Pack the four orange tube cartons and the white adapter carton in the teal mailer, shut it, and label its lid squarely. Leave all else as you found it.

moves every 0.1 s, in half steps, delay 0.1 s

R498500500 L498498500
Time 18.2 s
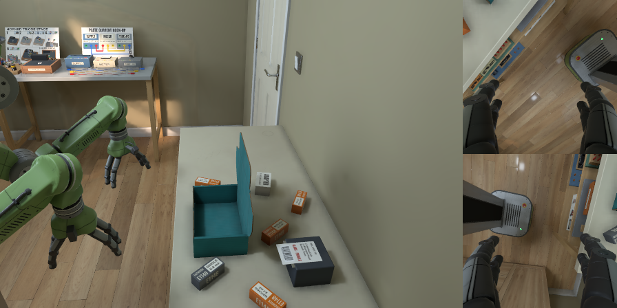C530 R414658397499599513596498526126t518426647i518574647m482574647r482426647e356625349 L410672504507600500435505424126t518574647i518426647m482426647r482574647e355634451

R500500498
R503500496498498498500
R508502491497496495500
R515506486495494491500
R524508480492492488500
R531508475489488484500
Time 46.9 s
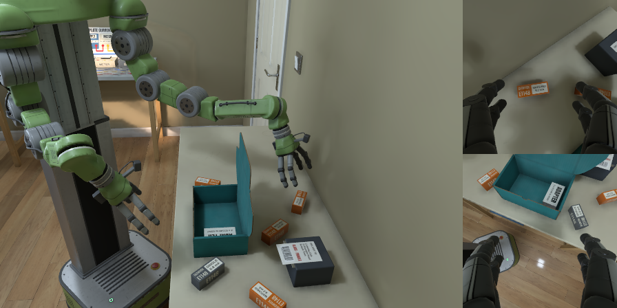C530 R440654432543587526551500414126t518426647i518574647m482574647r482426647e365622472 L563670498542587477453499412116t518566647i518435647m482434646r482566647e465619544

L506588515499478496500
L503558507499488496500
L498528502
L496506499
hold
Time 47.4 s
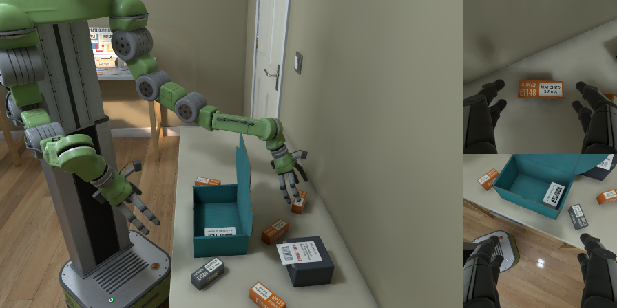C530 R440654432543587526551500414126t518426647i518574647m482574647r482426647e365622472 L564684500546587481463499407116t518566647i518435647m482434646r482566647e464623544

hold
hold
L502518498t500497500i500501499m500503500r500498500
L507538497t500495500i500504499m500505500r500496500
L509544495m500505500r500496500
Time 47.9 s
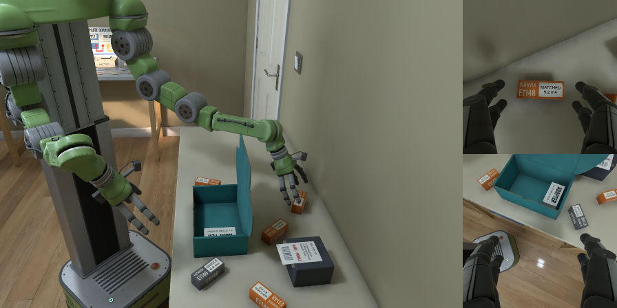C530 R440654432543587526551500414126t518426647i518574647m482574647r482426647e365622472 L565686500546587481463500407113t518564647i518436647m482436647r482565647e465623543

L507538495t500497500i500505500m500505500r500496500
L507532497t500498500i500506500m500505500r500496500
L504524499t500498500i500506500m500505500r500496500
L500512500t500498500i500506500m500505500r500496500
Lt500497500i500506500m500506500r500496500
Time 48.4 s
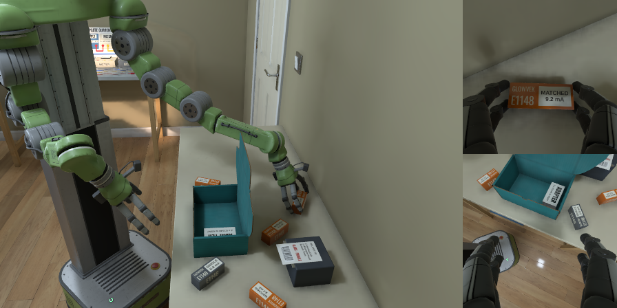C530 R440654432543587526551500414126t518426647i518574647m482574647r482426647e365622472 L567696499546587481463500407098t518559647i518445646m482444646r482558647e470621541

Lt500497500i500506500m500506500r500496500
Lt500496500i500506500m500506500r500495500
Lt500499500i500504500r500497500
Lt500493501i500513501m500512501r500488501
Lt500487501i500521500m500521500r500479501
Lt500485500i500523499m500523499r500476500
L496494501t500485500m500522499
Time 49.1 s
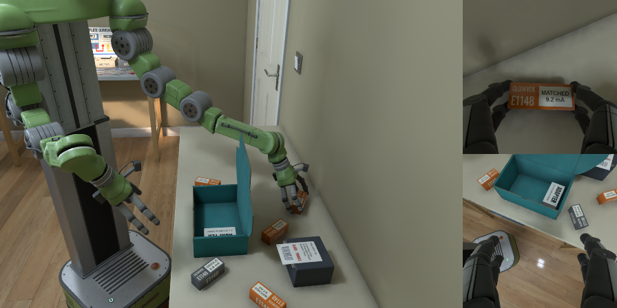C530 R440654432543587526551500414126t518426647i518574647m482574647r482426647e365622472 L567696499547586481463500407090t518555647i518450647m482449646r482555647e470621541

L491470505
L485438506
L477408506500504500500i500522499e469512513
L471392505500506500500e474508512
L469382503500508500500
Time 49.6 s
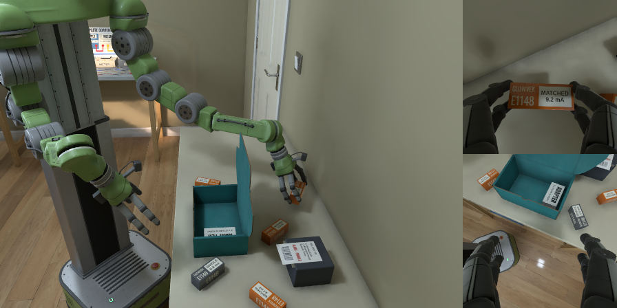C530 R440654432543587526551500414126t518426647i518574647m482574647r482426647e365622472 L563682499546586480461500408089t518555647i518450647m482449646r482554647e465623543

L470380499500510500500
L468380495502512502500
L467380492502512502500
L465380492500512500500
L461380489500514500500
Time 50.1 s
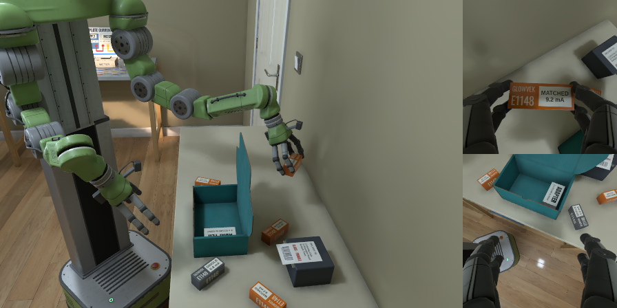C530 R440654432543587526551500414126t518426647i518574647m482574647r482426647e365622472 L554648498545586475452500412089t518555647i518450647m482449646r482554647e460618545

L454384484500514502500
L449386479500512502500
L440394471502510502500
L433402464502510500500e490462476
L422414456500508500500
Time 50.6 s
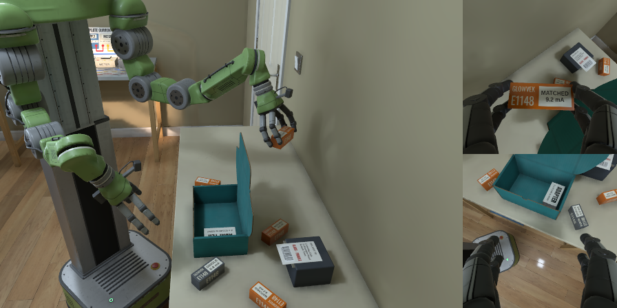C530 R440654432543587526551500414126t518426647i518574647m482574647r482426647e365622472 L540620491542586471443500418089t518555647i518450647m482449646r482554647e458608541

L413428449500506502500
L406444443500508502500
L401460440500510502500
L395476439500512502500
L392490441502516500500e454504482
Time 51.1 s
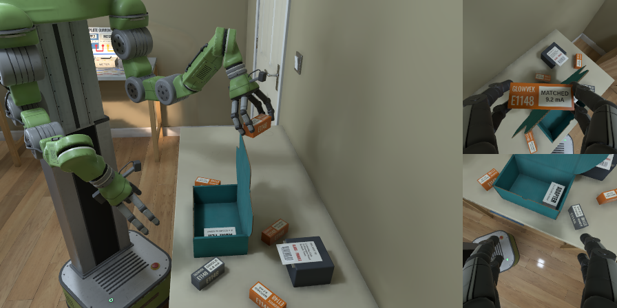C530 R440654432543587526551500414126t518426647i518574647m482574647r482426647e365622472 L519608478540586468438500422089t518555647i518450647m482449646r482554647e450603537

L393508447500526500500
L396526454500536502500
L409544464500546502500
L421564474500550502500
L440586484500550502500
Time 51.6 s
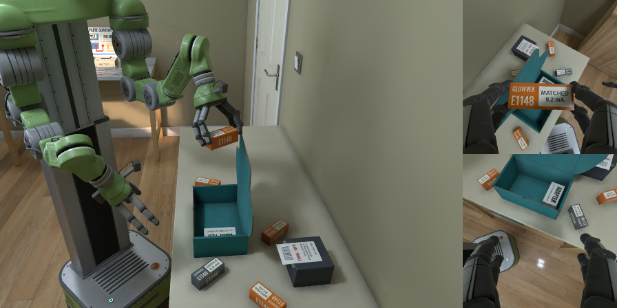C530 R440654432543587526551500414126t518426647i518574647m482574647r482426647e365622472 L493614465529586458417501444089t518555647i518450647m482449646r482554647e438608536

L457600489500548502500
L479612494500542502500
L492620497500534500500
L506622499500526500500
L516618501500520500500
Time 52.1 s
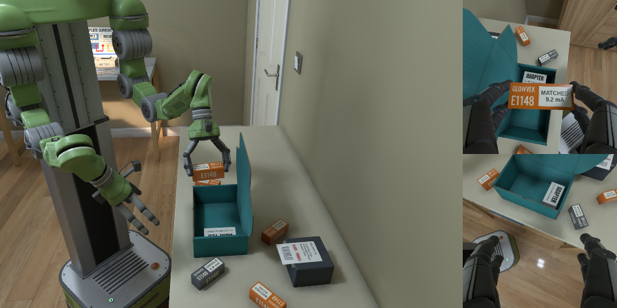C530 R440654432543587526551500414126t518426647i518574647m482574647r482426647e365622472 L486646462510587451402500480089t518555647i518450647m482449646r482554647e433626544

L524610502500514500500
L528600505498510500500
L530580505498508500500
L530558505
L518532503
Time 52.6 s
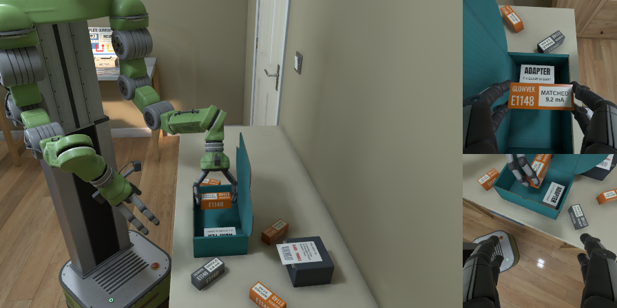C530 R440654432543587526551500414126t518426647i518574647m482574647r482426647e365622472 L492669462505586450401499489089t518555647i518450647m482449646r482554647e434632545

Le507514495
hold
hold
L498522500
L500548500
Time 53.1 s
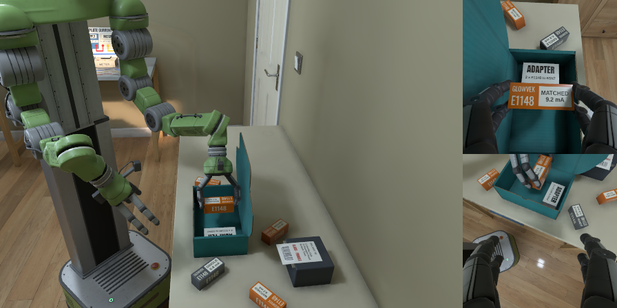C530 R440654432543587526551500414126t518426647i518574647m482574647r482426647e365622472 L494672462506586450401500489089t518555647i518450647m482449646r482554647e435634545

L500558502
L500554502
L498548502
L498538502
L498530502
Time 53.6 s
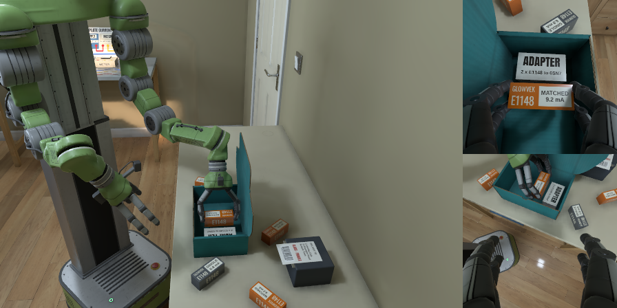C530 R440654432543587526551500414126t518426647i518574647m482574647r482426647e365622472 L494686462505586450401500489089t518555647i518450647m482449646r482554647e434638546

L498528502
L500524502
L500522500
L499518494
L500514490
